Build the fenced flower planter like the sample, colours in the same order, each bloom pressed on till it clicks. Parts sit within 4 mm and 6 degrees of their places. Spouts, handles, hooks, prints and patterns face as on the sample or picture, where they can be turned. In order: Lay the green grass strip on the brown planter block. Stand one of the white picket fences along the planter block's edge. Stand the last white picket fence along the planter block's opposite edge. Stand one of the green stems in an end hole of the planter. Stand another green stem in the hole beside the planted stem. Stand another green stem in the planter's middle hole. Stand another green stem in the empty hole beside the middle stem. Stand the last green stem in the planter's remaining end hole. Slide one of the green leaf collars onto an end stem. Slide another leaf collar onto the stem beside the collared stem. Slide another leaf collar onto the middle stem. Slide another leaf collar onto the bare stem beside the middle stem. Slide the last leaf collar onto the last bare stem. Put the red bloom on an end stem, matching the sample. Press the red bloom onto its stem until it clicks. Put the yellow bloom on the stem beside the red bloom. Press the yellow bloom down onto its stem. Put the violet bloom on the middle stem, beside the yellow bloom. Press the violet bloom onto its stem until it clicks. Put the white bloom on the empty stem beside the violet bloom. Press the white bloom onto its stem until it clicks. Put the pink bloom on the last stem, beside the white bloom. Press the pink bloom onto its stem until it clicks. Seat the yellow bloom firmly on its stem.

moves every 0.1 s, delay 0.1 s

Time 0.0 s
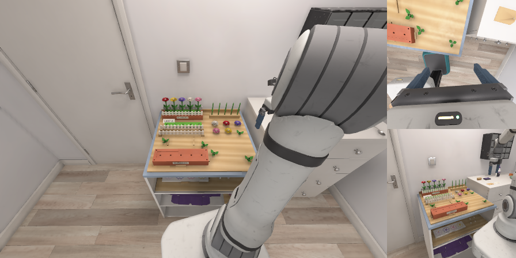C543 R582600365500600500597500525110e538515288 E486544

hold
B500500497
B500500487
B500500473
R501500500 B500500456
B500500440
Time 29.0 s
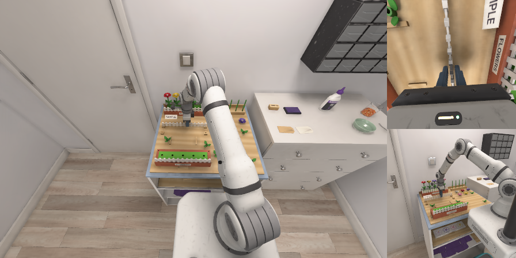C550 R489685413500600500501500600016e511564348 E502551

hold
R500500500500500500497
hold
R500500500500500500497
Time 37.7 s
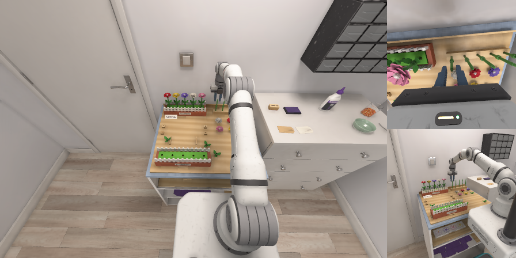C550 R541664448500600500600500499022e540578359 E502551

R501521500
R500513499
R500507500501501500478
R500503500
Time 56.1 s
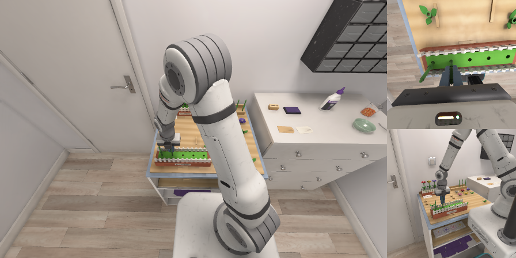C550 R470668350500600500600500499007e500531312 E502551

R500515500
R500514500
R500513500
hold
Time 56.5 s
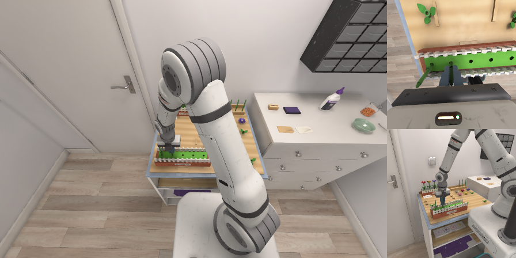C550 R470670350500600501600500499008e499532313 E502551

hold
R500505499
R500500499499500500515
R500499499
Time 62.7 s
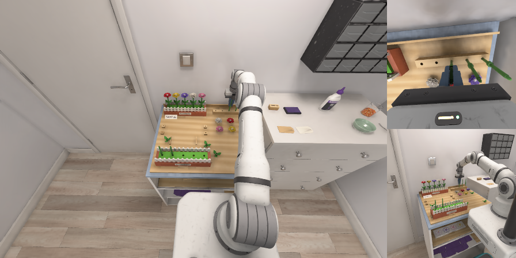C550 R566671447500600501600500498007e553583360 E502551

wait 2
R500491500
R500481500
R500466500
R498458497
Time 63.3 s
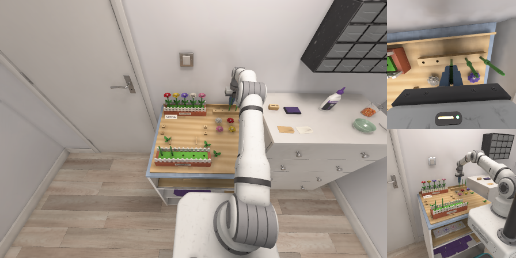C550 R566661447500600501600500498007e553580359 E502551

R487459485
R475469470
R467477461
R464484458
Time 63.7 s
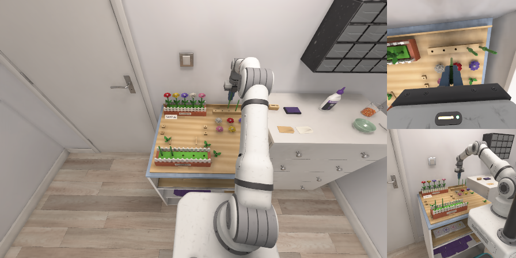C550 R557650437500600501600500498007e548559350 E502551

R464489458
R463490458
R463491458
R464492458
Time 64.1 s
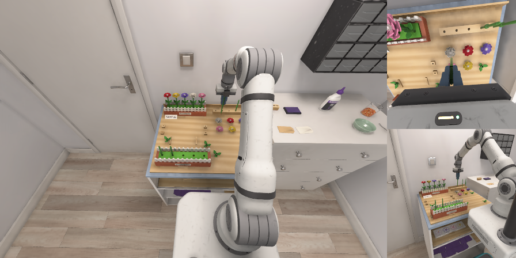C550 R540645417501600501600500498007e540542338 E502551

R464494457
R463494457
R463495457
R463496458
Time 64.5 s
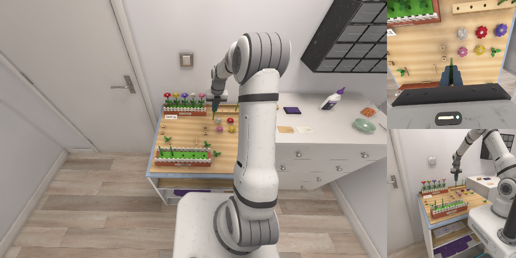C550 R527643401501600501600500498007e533531325 E502551

R463497458
R463497458
R463498457
R464499457
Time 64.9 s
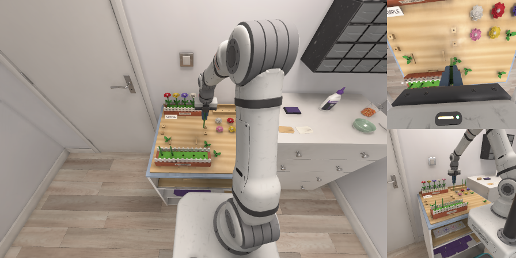C550 R511642383501600501600500498007e527524314 E502551

R464501458
R463502458
R463505458
R464509459
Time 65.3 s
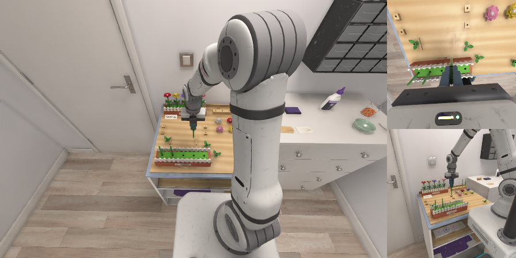C550 R496644365501600501600500498007e522520304 E502551

R468516463
R474522470
R485523483
R495519494
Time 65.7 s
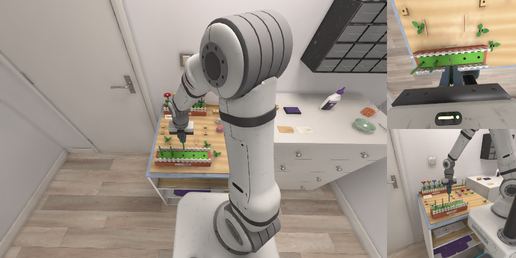C550 R485653353500600501600500498007e515521303 E502551

R500510500
R501503500
hold
hold
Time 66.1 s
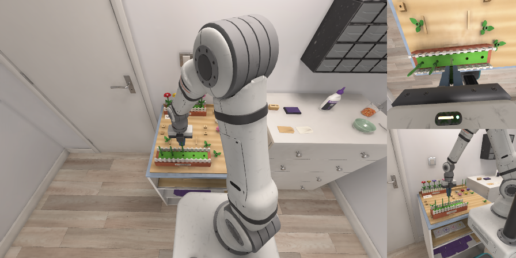C550 R485654352500600501600500498007e514522304 E502551

hold
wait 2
R500503495
R500508491
R500512492
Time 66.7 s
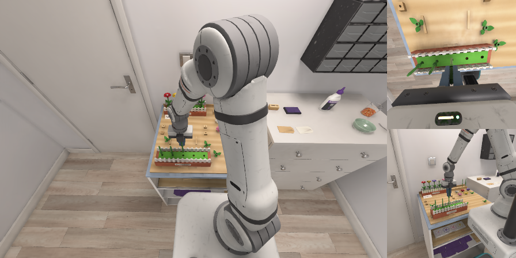C550 R485655351500600501600500498007e514522304 E502551

R500514496
R500514499
R500512499
R500510499
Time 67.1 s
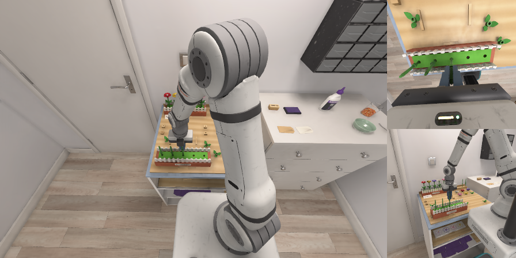C550 R485661350500600501600500498007e511525308 E502551

R500509500
hold
R500504500
hold
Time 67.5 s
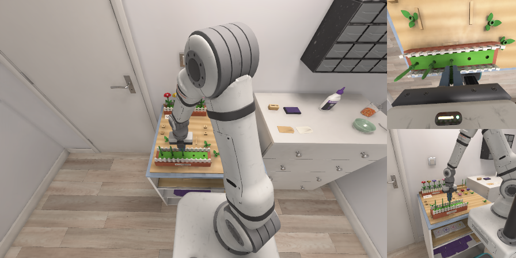C550 R485664350500600501600500498007e510526309 E502551

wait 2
R500507500
R500513500
R500516500
R501517500
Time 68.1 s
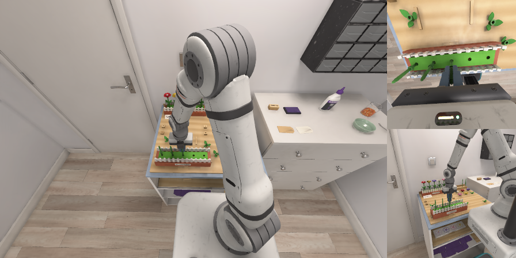C550 R485666350500600501600500498007e509528312 E502551

R501516500
R500514500
R500513500
hold
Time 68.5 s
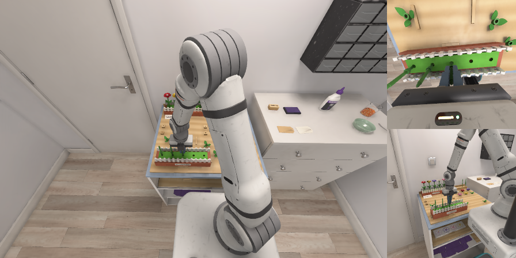C550 R485670350500600501600500498008e507529314 E502551

hold
R500508500
R500505500
R500502500
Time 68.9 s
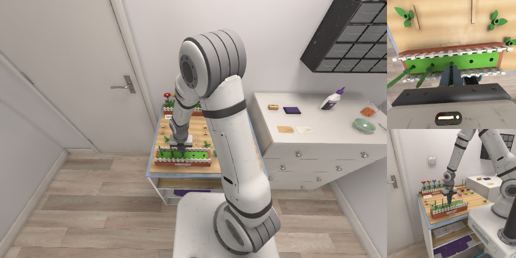C550 R485669350500600501600500498007e508529313 E502551

R500500500500500500515
R500499500
hold
hold
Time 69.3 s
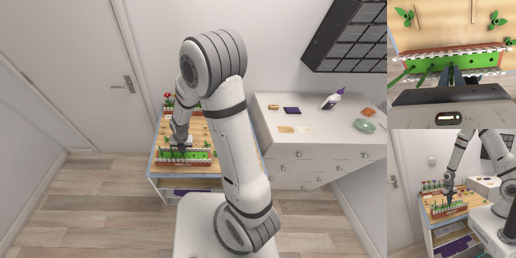C550 R485669350500600501600500498020e508529313 E502551

hold
hold
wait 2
R500491500
R500480500
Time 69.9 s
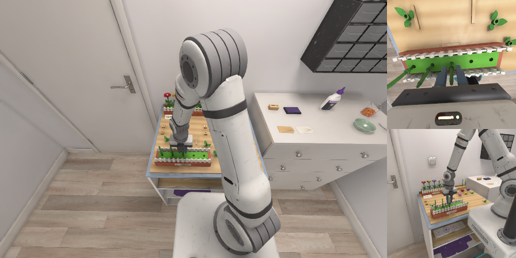C550 R485668350500600501600500498022e509528312 E502551

R500466499
R501455500
R503447503
R508447508
